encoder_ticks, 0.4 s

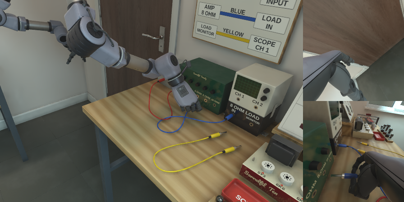R joints -27 46 88 4 -56 136, 311 -648 31, 44 1 -90, -26 -95 -14, 2, tips 14 33 108, 22 56 109, 5 45 63, -12 43 55, -28 40 51. L joints -43 5 120 157 49 -166, 195 245 -25, -12 32 -94, -99 -11 9, 96, tips 15 12 123, 26 -105 124, 5 -106 125, -16 -106 122, -40 -102 103. Torso joints 597. Base. Camera -325 -1094 542, 56 63 -54, 76 -65 3
1746,2568,3046,2096,1414,3600,2,14,33,108,22,56,109,5,45,63,-12,43,55,-28,40,51,1558,2103,3416,3832,2606,161,96,15,12,123,26,-105,124,5,-106,125,-16,-106,122,-40,-102,103,597,0,0,2048

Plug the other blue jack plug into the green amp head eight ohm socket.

1763,2561,3040,2095,1404,3591,0,16,39,106,22,51,107,5,44,63,-12,43,55,-27,40,51,1558,2104,3415,3833,2607,161,96,15,12,123,26,-105,124,5,-106,125,-16,-106,122,-40,-102,103,598,0,0,2048
